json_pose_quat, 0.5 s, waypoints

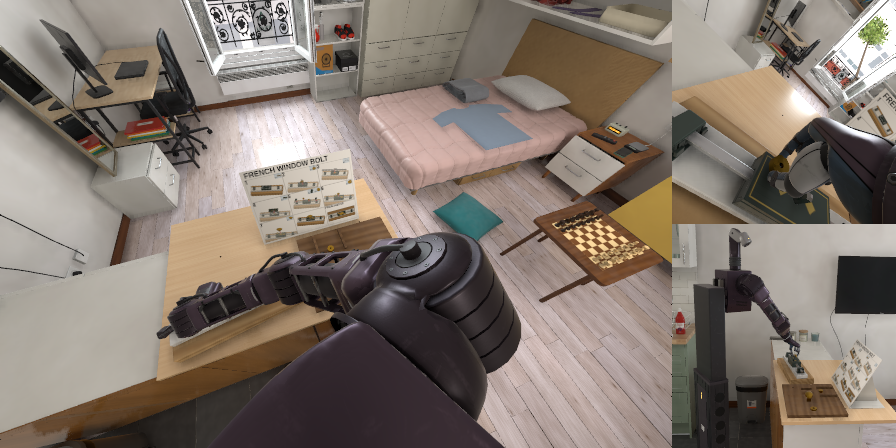R 508 47 111, 0 0 -100, 90 -44 0, 10, tips 14 25 104, 12 57 105, 6 38 53, -9 36 47, -18 35 43. Base. Head -48 55. Camera 101 -53 809, 38 -43 -82, -74 -67 0
{"arm": {"position": [0.508, 0.047, 0.111], "rotation": [0.001, 0.849, 0.528, 0.001], "gripper": 0.010, "thumb": [0.014, 0.025, 0.104], "index": [0.012, 0.057, 0.105], "middle": [0.006, 0.038, 0.053], "ring": [-0.009, 0.036, 0.047], "little": [-0.018, 0.035, 0.043]}, "base": [0.000, 0.000, 0.000], "head": [-0.837, 0.959]}

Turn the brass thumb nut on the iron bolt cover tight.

{"arm": {"position": [0.507, 0.045, 0.111], "rotation": [-0.003, 0.484, 0.875, -0.004], "gripper": 0.013, "thumb": [0.013, 0.022, 0.104], "index": [0.014, 0.058, 0.105]}}
